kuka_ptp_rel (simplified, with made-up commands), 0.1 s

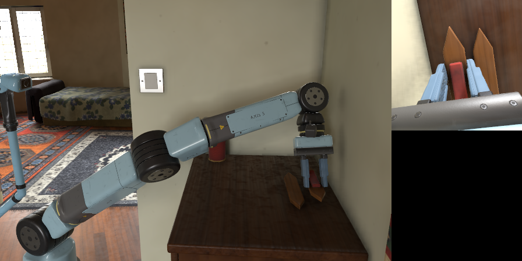R joints -162 -52 -118 38 -69 106 -79, 984 -82 47, 7 -37 -93, -100 1 -8, 35. Camera 769 -1008 467, -10 95 -29, 99 10 -1

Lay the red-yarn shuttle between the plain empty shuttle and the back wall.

PTP_REL {A1 0.54, A2 0.00, A3 0.24, A4 1.37, A5 0.07, A6 -0.81, A7 0.98}
GRIP(0.0)
